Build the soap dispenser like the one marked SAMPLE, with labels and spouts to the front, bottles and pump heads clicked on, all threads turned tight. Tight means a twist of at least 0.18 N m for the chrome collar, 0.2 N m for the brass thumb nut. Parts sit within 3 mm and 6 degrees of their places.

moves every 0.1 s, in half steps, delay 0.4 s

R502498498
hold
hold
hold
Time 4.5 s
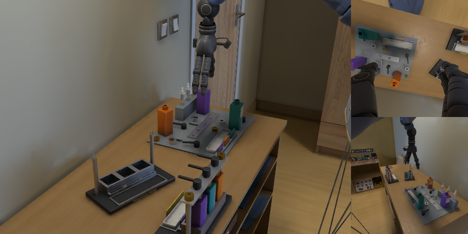C525 R528637612500600500470500405152t500408677i515590678m485590678e593525697

R501498496
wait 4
Rt500501500i500499500m500499500
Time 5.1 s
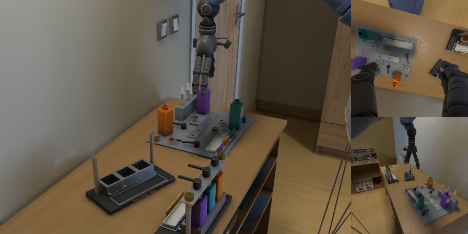C525 R528637612500600500470499405152t500408677i515590678m485590678e593525697

R503494496500498500500t500509500i500491500m500491500
R505492497500496500500t500512500i500488500m500488500
R507500495500492500500t500511499i500489499m500489499
R507510495500490500500t500508499i500490499m500490499
R509516495502488500500t500507500i500489500m500489500
R509518493500484500500t500506500i500488500m500488500
R509520491500482500500t500506500i500488500m500488500
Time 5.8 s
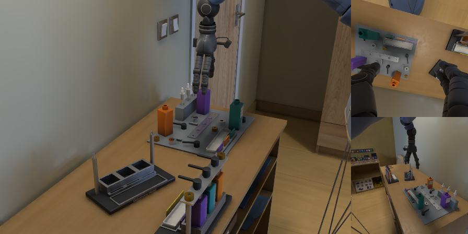C525 R529636612500600499472499404143t500416677i515582679m485582679e593525697

R509522493500484500500t500507500i500488500m500488500
R509524495500484500500t500508500i500488500m500488500
R509524495500482500500t500508500i500488500m500488500
R509522495500482500500t500509500i500488498m500488498
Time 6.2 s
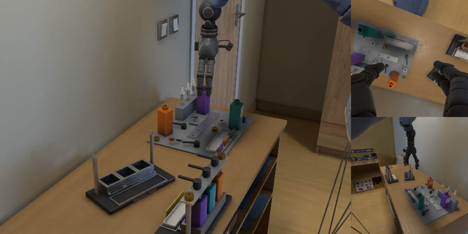C525 R530640611500600500481500402119t500426677i515568678m485568678e593526697

R509522493500484500500t500509500i500488493m500488493e494506497
R509522493500484500500t500510500i500488488m500488488
R509520493500482502500t500510500i500487485m500487485
R509522493500482502500t500510498i500489489m500489489
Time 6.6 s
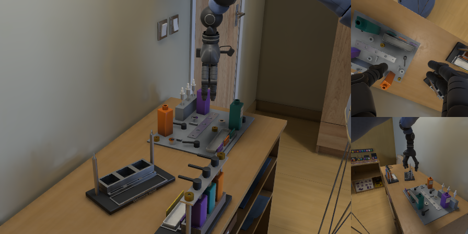C525 R532646611500600500495500400096t500435677i515554678m485554678e591528697

R509522495500484500500t500512491i500490494m500490494
R509522495500484500500t500512486i500491498m500491498
R509522495500482500500t500512484i500487499m500487499
R509522493500482500500t500510490i500493500m500493500
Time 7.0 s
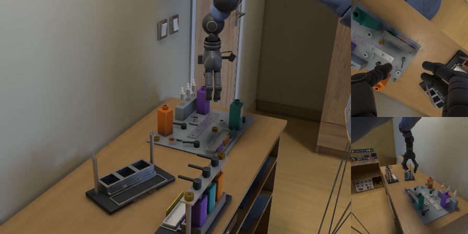C525 R533651610500600500508500400068t500447677i515537666m485537666e590529697

R509522493500484500500t500508495i500495500m500495500
R509522493500484500500t500506499i500497500m500497500
R509522495500482500500t500505500i500497500m500497500e495506495
R509522495500482500500t500505500
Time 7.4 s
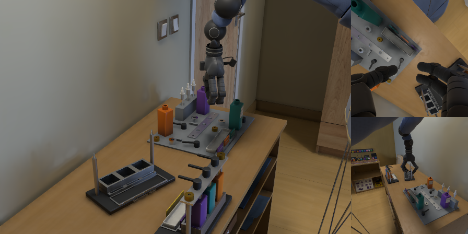C525 R535656609500600500521500402039t500463663i515524660m485524660e589531697

R509522495500484500500t500507500
R509522495500484500500t500506500
R509522495500482502500t500505500
R509522493500484502500t500501499i500499499m500499499
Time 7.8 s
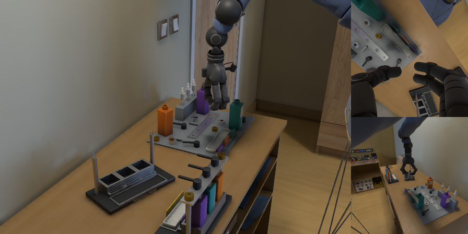C525 R536662609500600500534500406025t500471658i515519660m485519660e587533696

R509522493500484500500t500503498i500496498m500496498
R509522493500482500500t500501500i500499500m500499500
R509522495502482500500t500504499i500497499m500497499
R509522495502484500500t500501501i500502501m500502501
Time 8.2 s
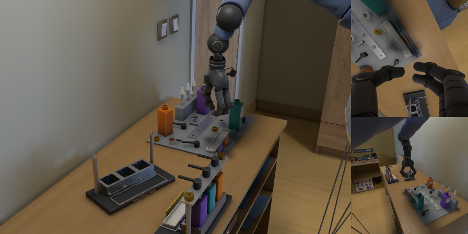C525 R538667608500600500546500411017t500478659i515518660m485518660e586535695

R507522493500484500500
R509522495500482500500e493510495
R509522495500482500500e493508493
R509522493500484500500e493510495
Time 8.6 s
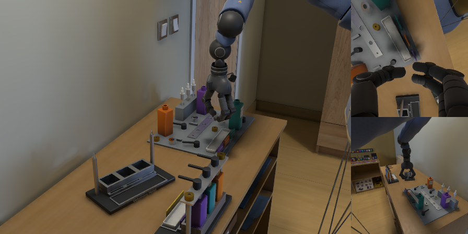C525 R540673607500600500558500418013t500480658i515516659m485516659e584537694

R509522495500484500500
R509522495500482500500
R509522493500482500500
R509524493500484500500
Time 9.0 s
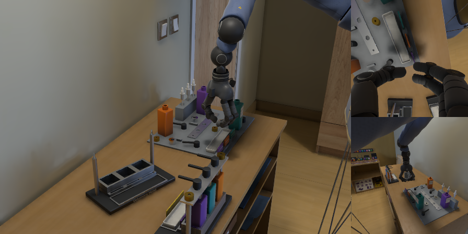C525 R541678606500600500568500427013t500481658i515517660m485517660e583539692

R507522495500484500500
R507522497500484502500
R507522495500482502500
R507520495500484500500
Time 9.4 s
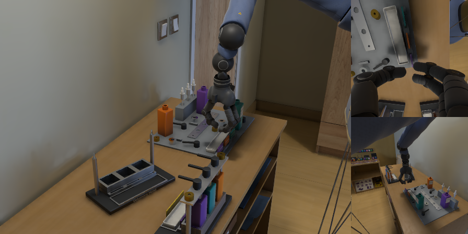C525 R543684606500600500577500436013t500481658i515517660m485517660e581541691

R505520497500486500500
R505518497500486500500e493508493
R505514497500490500500
R503510496
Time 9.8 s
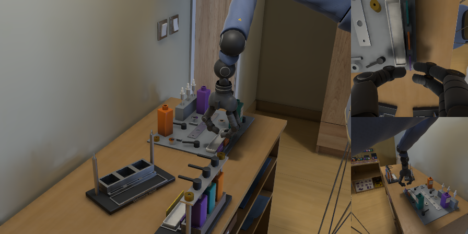C525 R544689605499600500585500447013t500481658i515517660m485517660e579544690

R502508498500498500500
R500504498
R500502498
hold
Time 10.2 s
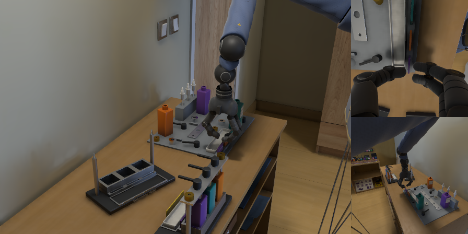C525 R545694605500600500590500455014t500481658i515517660m485517660e578545688

hold
hold
hold
hold
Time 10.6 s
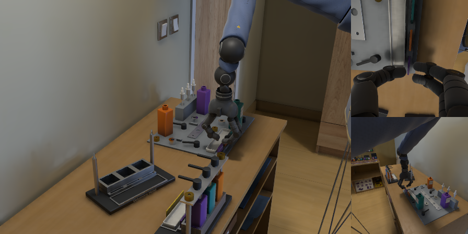C525 R545695605500600500590500456014t500481658i515517660m485517660e577547688

R503496496
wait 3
R500510498
R498522498
R498524498
R500520498502500500500
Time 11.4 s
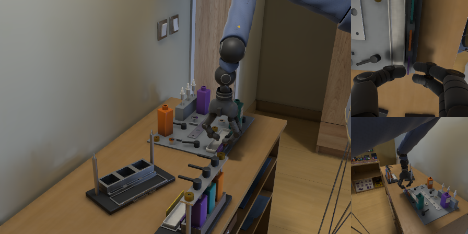C525 R545695604500600500590500456014t500481658i515517660m485517660e577547688

R500510498
hold
R502498498
hold
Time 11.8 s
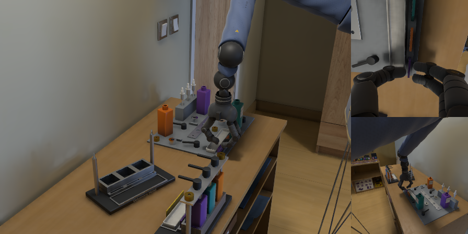C525 R544700605500600500590500456014t500481658i515517660m485517660e576550688

Rt500504500i500496500m500496500
Rt500505500i500495500m500495500
Ri500495500m500495500
Rt500504500i500495500m500495500
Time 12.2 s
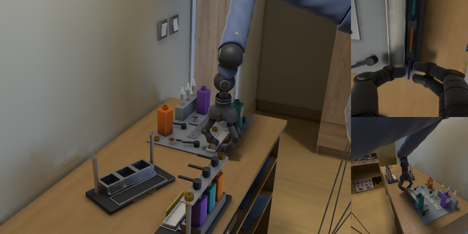C525 R545701605500600501590500456014t500481658i515517660m485517660e575551687

Ri500495500m500495500
Rt500503500i500495500m500495500
Rt500504500i500496500m500496500
Rt500501500
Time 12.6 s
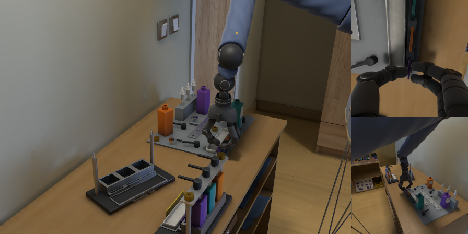C525 R544701605500600501590500456004t500486658i515513660m485513660e575551687

Rt500501499i500498499m500498499
Rt500503496i500497497m500497497
Rt500506496i500496497m500496497
Rt500506496
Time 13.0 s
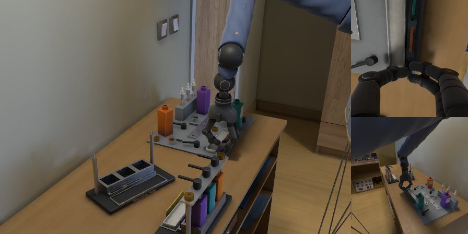C525 R544701605500600501590500456000t500488659i515509661m485509661e575551687

R500492498i500495498m500495498
R500484498e500486500
R502476498e500476500
R502468498e498472502
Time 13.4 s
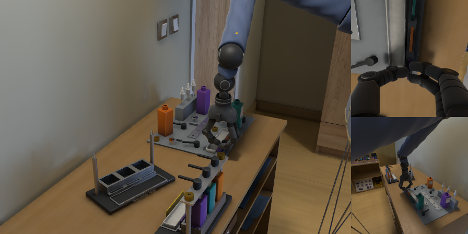C525 R544701605500600501590500456000t500488659i515508660m485508660e575551687

R502462498e498468502
R500452498e500460502
R500446498e503456505
R500450498e501460504
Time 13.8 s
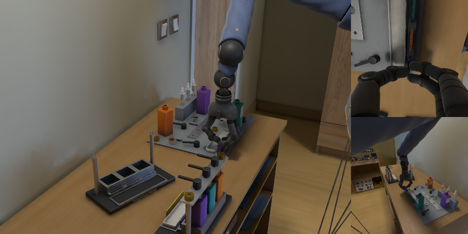C525 R545697605500600500590500456000t500488659i515508660m485508660e575547687

R503454496e500462502
R503462496e498466502
R500460498e498464502
R500454498e500460502
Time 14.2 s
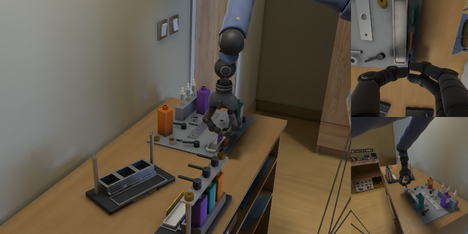C525 R544686605500600500590501456000t500488659i515508660m485508660e576538687

R502456498e500462502
R502460498e498466502
R501460496e498464502
R501460496e498464502
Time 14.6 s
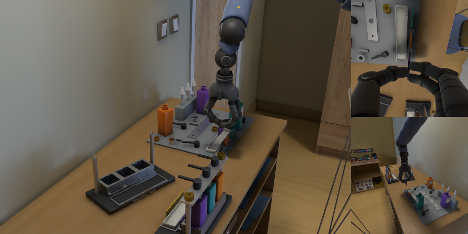C525 R544677605500600500590500456000t500488659i515508660m485508660e576529687

R502456498e500462502
R502458498e499464504
R502456498e500462502
R502456498e500462502
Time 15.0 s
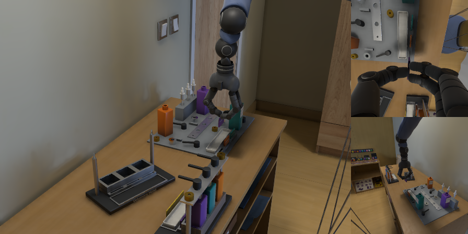C525 R544668605500600500590500456000t500488659i515508660m485508660e576520687

R501458496e498464502
R501458496e498464502
R501458496e500464502
R502458498e499464504
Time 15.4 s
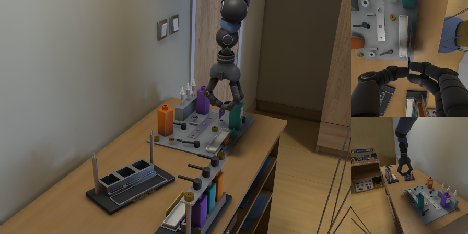C525 R545659605500600501590500456000t500488659i515508660m485508660e576511687

R502460498e499464504
R500460498e498464502
R501458496e498464502
R503456496e500462502
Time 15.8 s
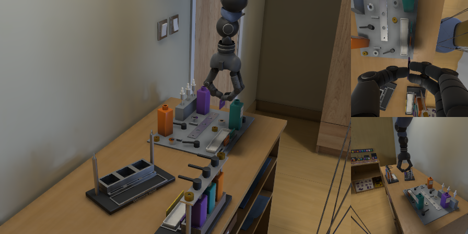C525 R544650605500600500590500456000t500488659i515508660m485508660e576501687

R503460496e500466502
R502468498e498472502
R500478498e496480501
R500488498e496490501
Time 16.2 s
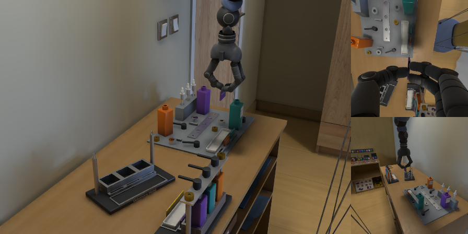C525 R544641605500600500590500456000t500488659i515508660m485508660e576493687

hold
R503496496
hold
hold
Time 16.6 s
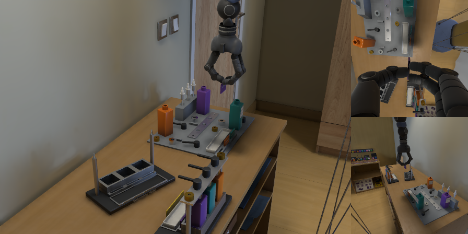C525 R544636605500600500590500456000t500488659i515508660m485508660e575486687

hold
B502500500
B509499500
B517497500
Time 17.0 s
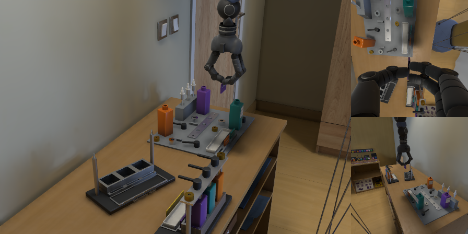C525 R544636605500600501590500456000t500488659i515508660m485508660e575485686

B520496500
B514498500
B506502502
B505510508
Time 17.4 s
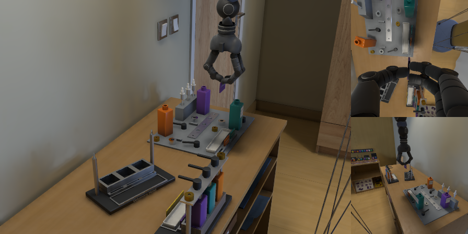C525 R543635605499600501590501456000t500488659i515508660m485508660e574485687

B508521518
B511533528
B515543536
B518551543
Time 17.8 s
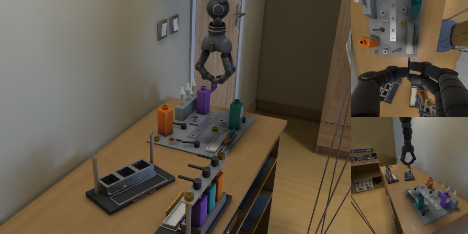C525 R536636607500600500590500457000t500488659i515508660m485508660e568485689

B519556548
B520558550
B520558549
B519555546
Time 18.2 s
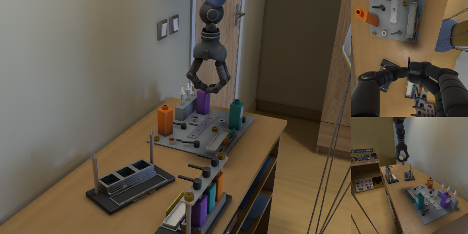C525 R526636577500600500594501465000t500488659i515508660m485508660e551486666

B517549542
B514541536
B511531527
B507519516
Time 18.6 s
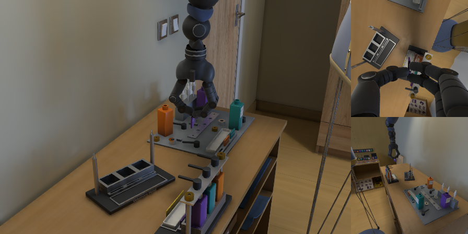C525 R514636530500600501598500480000t500488659i515508660m485508660e527485623

hold
hold
hold
hold
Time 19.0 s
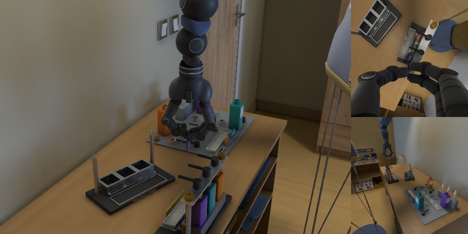C525 R511636498500600501599500489000t500488659i515508660m485508660e513485589

hold
R499500492500500500500
hold
hold
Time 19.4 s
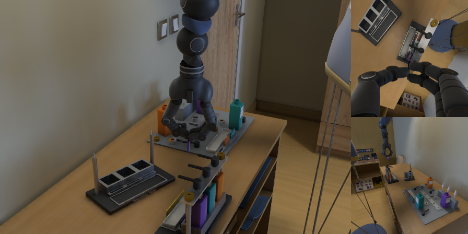C525 R511635499499600500599501490000t500488659i515508660m485508660e512485586

R502498502
R494500513500504500500
R486504528500510500500
R475524547500516500500
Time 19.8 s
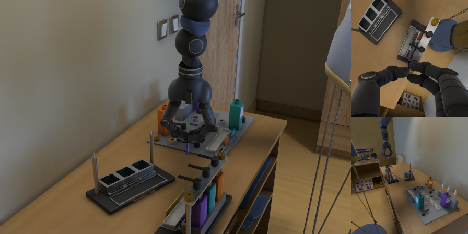C525 R511636498500600500599500490000t500488659i515508660m485508660e512485586

R466546562500522500500
R463558569500524500500e488546555
R461558569500524500500e490544553
R464556567500524500500e489556557
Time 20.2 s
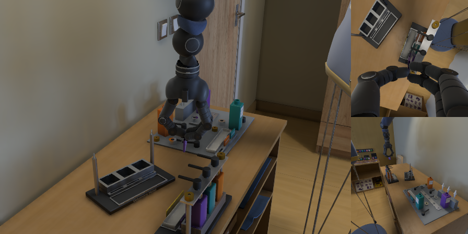C525 R508637503500600500599500485000t500488659i515508660m485508660e511486589

R464556567500524500500e488582577
R463558571500524500500e492584578
R463558571500524502500e498570566
R464556567500522502500e503580575
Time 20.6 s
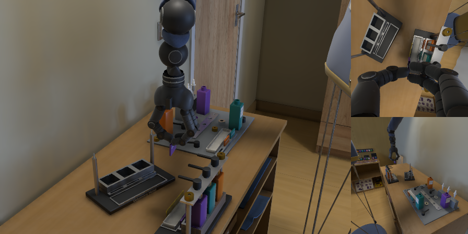C525 R499650518500600500594499467000t500488659i515508660m485508660e509495602

R464556567502522500500e505580572
R463558571502524500500e508566558
R462556567500524502500
R462558565500524502500e515574561
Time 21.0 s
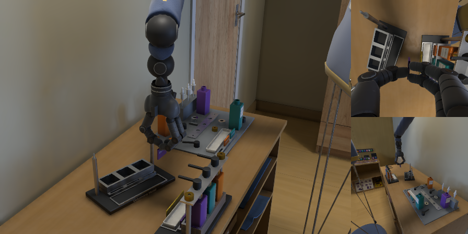C525 R490663534501600499587499450000t500488659i515508660m485508660e507510618

R469558558500522500500e514576553
R482552540500516500500
R492534515502508502500
R500520502
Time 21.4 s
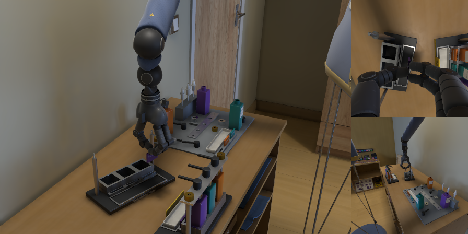C525 R482677550501600500576499435000t500488659i515508660m485508660e509525632

hold
hold
hold
hold
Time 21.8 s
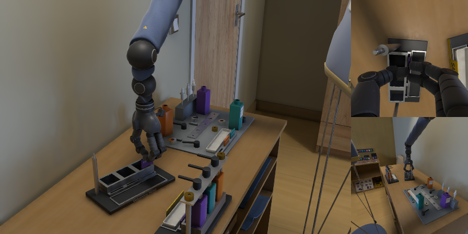C525 R478687558502600500569499428000t500488659i515508660m485508660e511537638

hold
hold
hold
R503496496
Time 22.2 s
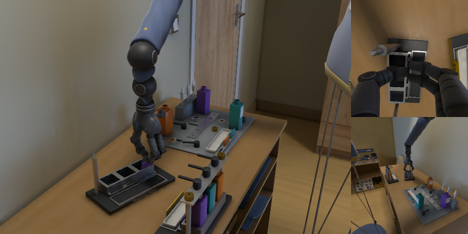C525 R478687558501600500569499428000t500488659i515508660m485508660e511537638

R503496494
hold
hold
hold
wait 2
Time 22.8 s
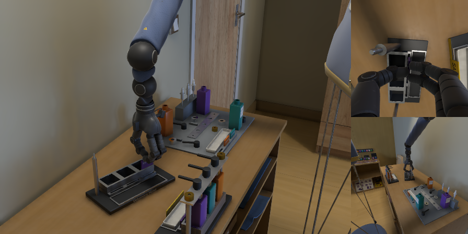C525 R477687557501600500569499428000t500488659i515508660m485508660e511537638

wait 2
R502514502498502500500
R503530505498502498500
R504536503
R502530498e504538503
R502516498
hold
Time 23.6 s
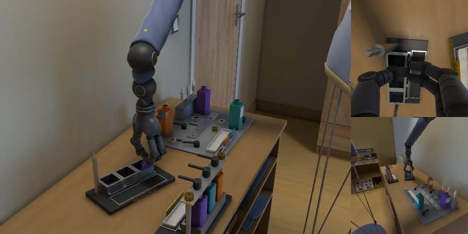C525 R478690558502600499569498427000t500488659i515508660m485508660e511538638

hold
hold
hold
hold
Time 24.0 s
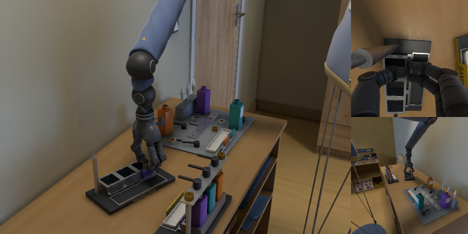C525 R478696558502600499569498427000t500488659i515508660m485508660e512545638

hold
R502500498
R502504498
R502506498
R502506498
R502506498
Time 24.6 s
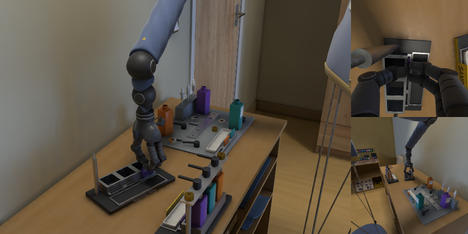C525 R478695558502600499569498427000t500488659i515508660m485508660e512545638

R502506500
R502506500
R502506498
R502496498
